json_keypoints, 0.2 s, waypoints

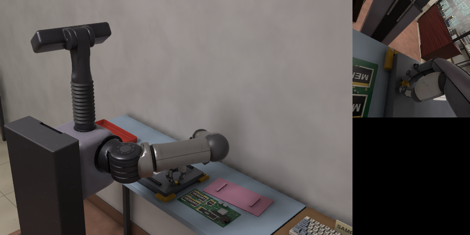R 419 -75 42, 0 0 -100, -78 63 0, 9, tips 14 27 104, 20 49 106, 5 50 106, -9 36 47. Base. Camera -711 -957 991, 71 56 -43, 63 -78 3
{"arm": {"points": [419.6, -74.6, 161.8, 430.5, -84.0, 41.8, 407.7, -65.7, 41.8], "thumb": [13.9, 27.4, 104.3], "index": [20.3, 48.9, 105.5], "middle": [4.8, 49.7, 105.6], "ring": [-8.5, 35.7, 47.1]}, "base": [0.0, 0.0, 0.000]}

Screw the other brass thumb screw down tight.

{"arm": {"points": [419.9, -74.7, 162.3, 423.2, -84.0, 42.3, 415.7, -65.4, 42.4], "thumb": [15.2, 43.7, 98.5], "index": [17.9, 40.7, 102.7], "middle": [4.2, 40.9, 101.5], "ring": [-8.5, 35.4, 47.8]}, "base": [0.1, 0.0, 0.000]}
